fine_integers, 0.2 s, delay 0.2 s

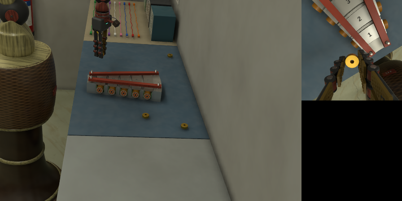R 406 86 165, 0 2 -100, -44 -90 -2, 27. Base. Camera 641 -1599 935, 1 86 -51, 99 4 10
40631,8608,16454,-30426,7008,43,2747,0,0,0

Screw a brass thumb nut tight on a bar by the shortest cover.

38427,-465,15842,-30826,5633,53,1881,-2,5,1
